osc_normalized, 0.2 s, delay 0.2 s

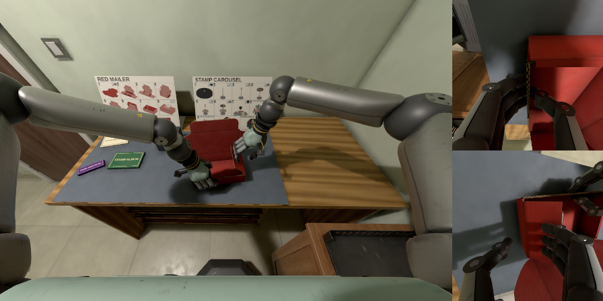R 552 -82 109, -4 28 -96, -12 95 29, 49, tips 0 -35 145, 23 32 146, 0 32 146, -23 31 146. L 462 65 50, 5 -34 -94, 100 5 4, 0, tips 0 10 144, 23 -7 146, 0 -5 147, -23 -4 146. Base. Head 0 48. Camera 134 -1 613, 67 0 -75, 0 -100 0

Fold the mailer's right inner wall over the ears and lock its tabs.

[-0.003, 0.031, -0.151, -0.196, -0.026, -0.002, 0.20, 0.000, 0.000, 0.000, 0.000, 0.000, 0.000, 0.000, 0.002, 0.006, 0.000, 0.009, -0.002, 0.000, 0.003, 0.000, 0.000, 0.000, 0.000, 1.00, 0.000, 0.000, 0.000, 0.000, 0.000, 0.000, 0.000, 0.000, 0.000, 0.000, 0.000, 0.000, 0.000, 0.000, 0.000, 0.000, 0.000]
